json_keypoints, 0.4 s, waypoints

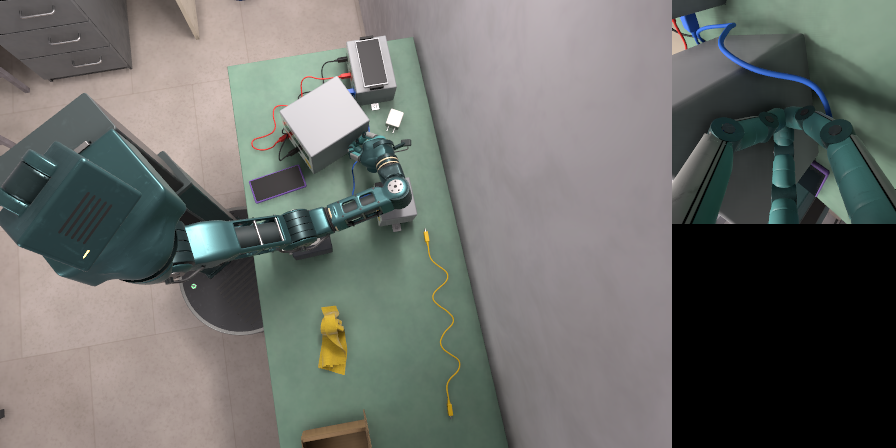R 84 518 69, -68 -3 -73, 50 -75 -44, 0, tips 0 -5 152, 5 3 154, -5 3 154. Base. Camera 386 169 1253, -14 13 -98, 68 74 0
{"arm": {"points": [166.0, 521.4, 156.5, 79.2, 525.7, 73.1, 89.1, 510.7, 64.4], "thumb": [0.0, -4.9, 152.3], "index": [5.3, 3.1, 153.8], "middle": [-5.0, 2.9, 154.0]}, "base": [0.0, 0.0, 0.000]}

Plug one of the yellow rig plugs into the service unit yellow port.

{"arm": {"points": [156.8, 521.2, 157.4, 53.4, 553.5, 88.3, 98.4, 484.4, 49.1], "thumb": [0.0, 35.3, 115.5], "index": [-41.6, -23.9, 93.9], "middle": [42.4, -24.4, 92.9]}, "base": [0.1, 0.0, -0.001]}
